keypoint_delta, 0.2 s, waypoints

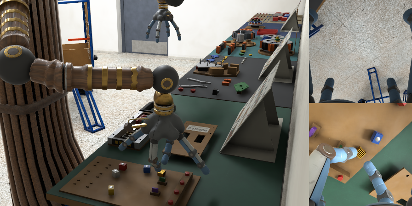R 17 573 996, -3 100 5, 44 -3 90, 26, tips 0 -23 179, 146 0 157, 0 22 179, -146 0 157. L 52 402 2316, 0 100 0, -35 0 -94, 195, tips 0 110 179, 110 0 179, 0 -110 179, -110 0 179. Base. Camera 619, 0 35 94, 100 1 0

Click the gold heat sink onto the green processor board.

R499511500498499496502499504t500498500i500500500m500502500r500500500 L500500500 B500500500
